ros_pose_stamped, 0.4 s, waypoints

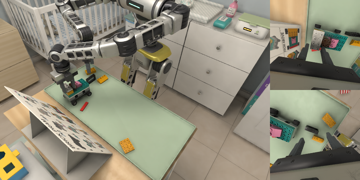R 350 -105 113, 0 0 -100, -72 -69 0, 76. L 537 -25 120, 0 0 -100, -100 -4 0, 41. Base. Camera 789 657 787, -52 -48 -71, -71 71 4
right_pose: {position: {x: 0.3503, y: -0.1047, z: 0.1129}, orientation: {x: 0.919, y: -0.394, z: 0.001, w: 0.001}}
right_gripper: {position: 0.0755}
left_pose: {position: {x: 0.5373, y: -0.0251, z: 0.1203}, orientation: {x: 0.720, y: -0.694, z: 0.000, w: 0.001}}
left_gripper: {position: 0.0408}
base: {forward: 0.0000, left: 0.0000, turn_left: 0.000}

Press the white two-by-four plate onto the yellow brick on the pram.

right_pose: {position: {x: 0.3502, y: -0.1048, z: 0.1129}, orientation: {x: 0.919, y: -0.394, z: 0.001, w: 0.001}}
left_pose: {position: {x: 0.5384, y: -0.0494, z: 0.1319}, orientation: {x: 0.721, y: -0.693, z: 0.000, w: 0.001}}
base: {forward: 0.0000, left: 0.0001, turn_left: 0.000}
